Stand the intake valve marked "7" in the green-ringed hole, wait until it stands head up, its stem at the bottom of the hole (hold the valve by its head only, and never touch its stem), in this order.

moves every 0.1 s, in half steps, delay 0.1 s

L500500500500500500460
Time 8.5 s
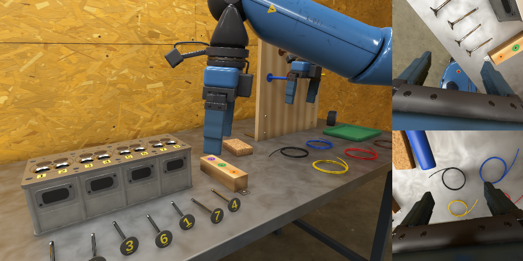C516 R588536450491600503588507546094e663492412 L510536352491600502528500596094e591502339

L500500500498516500460
L500498500496544501460
L500498500493568503500
L500500500491584502460
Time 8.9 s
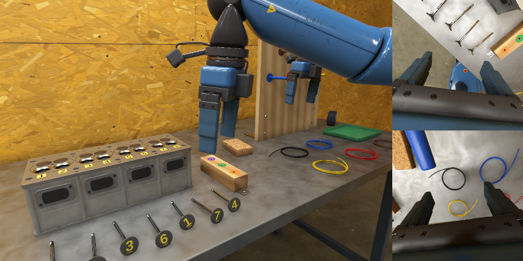C516 R588536450491600503589507546094e663492412 L510536352491600502549503587084e590502339

L502500500491594502467
L502498500491600502500
L500498500489604502500
L500500500489604502500
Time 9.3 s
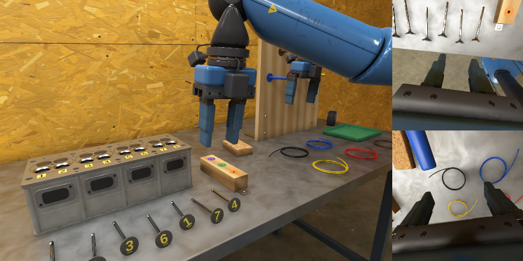C516 R588536450491600503588507546094e663492412 L510536352490600502594508532044e591502339

L500500500489604502500
L500500498489604502500
L500500500491600502500
L500500500491596502500
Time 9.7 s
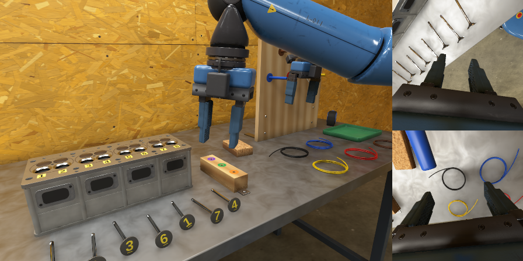C516 R588536450491600503588507546094e663492412 L510536352490600502588510454044e591502339

L500498500491586502500
L500498500494572501500
L500504498495556503500
L501514496499542508500
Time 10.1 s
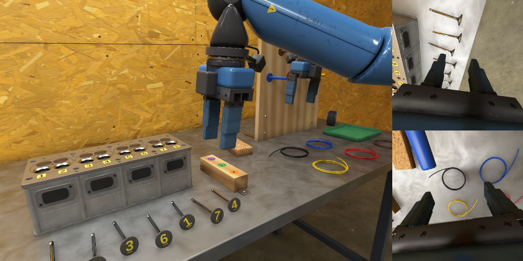C516 R588536450491600503588507546094e663492412 L510536352490599503546507412044e591502339

L503518494500536510500
L503518494502534511500
L503518494502534511500
L503518494500532510500
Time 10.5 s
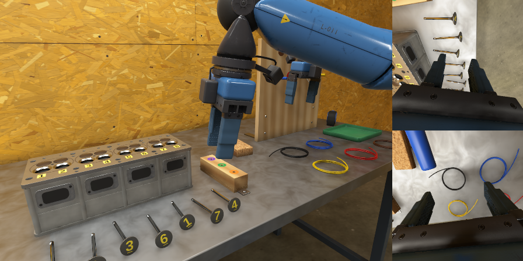C516 R588536450491600503588507546094e663492412 L510540351484599507519510402044e595503338

L501518496500532510500
L501518496502534511500
L501518496502534513500
L503518496502532513500
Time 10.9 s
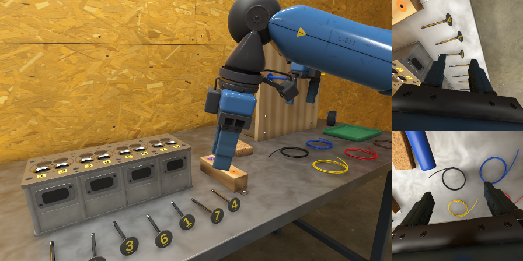C516 R588536450491600503588507546094e663492412 L510544350479597513492511401044e600504337

L503518494502532511500
L503518496502534511500
L503518496500534510500
L503518496500534510500
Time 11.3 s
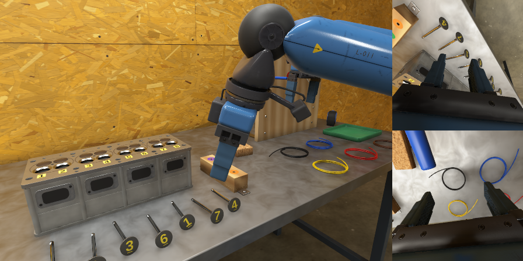C516 R588536450491600503588507546094e663492412 L511548349475595520466511407044e604504336

L503518496502532511500
L505518497502532511500
L505518495502534511500
L505518495502534511500
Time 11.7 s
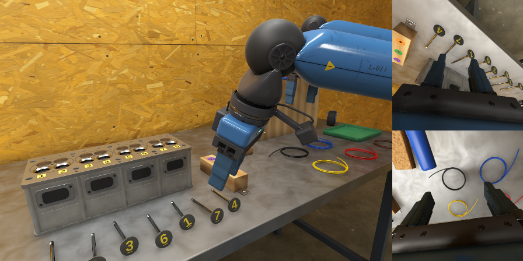C516 R588536450491600503588507546094e663492412 L512552348474592528443508418044e607504336

L503518496500534510500
L505518497500534510500
L503516496502532511500
L505518497502532511500
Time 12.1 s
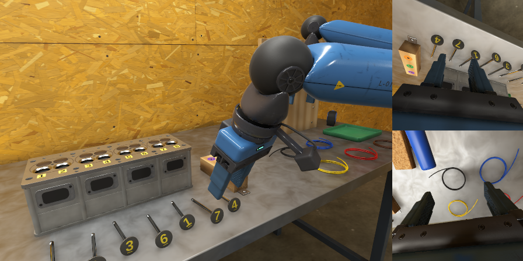C516 R588536450491600503588507546094e663492412 L513556347475590536423504436044e607504335

L503512496500524508500
L502506498
L502500500500502502500
L502500500
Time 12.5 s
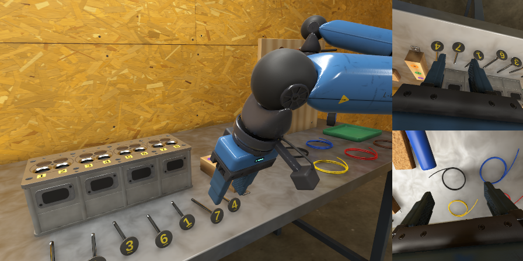C516 R588536450491600503588507546094e663492412 L513559347476589540415500448044e606504335

hold
hold
L495514505
L490538512
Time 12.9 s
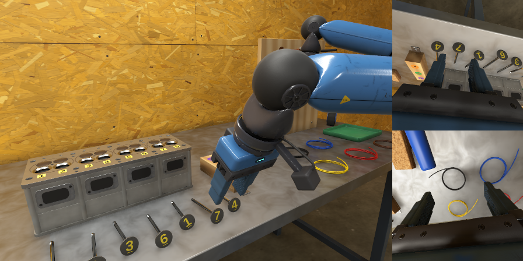C516 R588536450491600503588507546094e663492412 L513559347475588539415500448044e607504335

L484556519
L483562525
L485554524
L489538516
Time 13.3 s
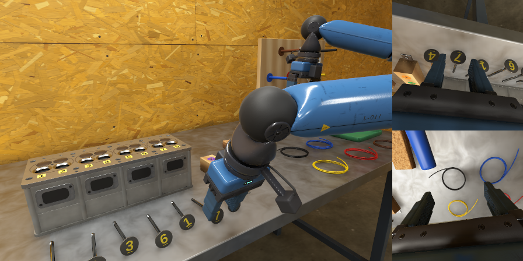C516 R588536450491600503588507546094e663492412 L510572352476589540415500448044e603504335

L494520509
L499506504
hold
hold
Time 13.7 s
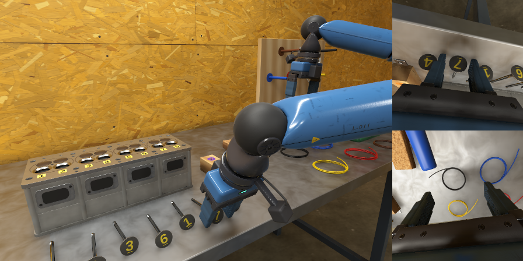C516 R588536450491600503588507546094e663492412 L508576354475589539415500448044e600504335

L500500500500500498478
L500500500
hold
hold
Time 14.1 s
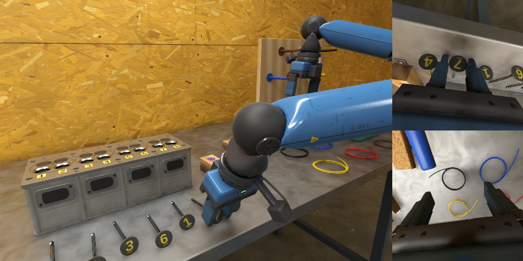C516 R588536450491600503588507546094e663492412 L508576354476589540415500448031e600504335

hold
L502484500493506503500
L502460502484514507500
L501444504478522508500
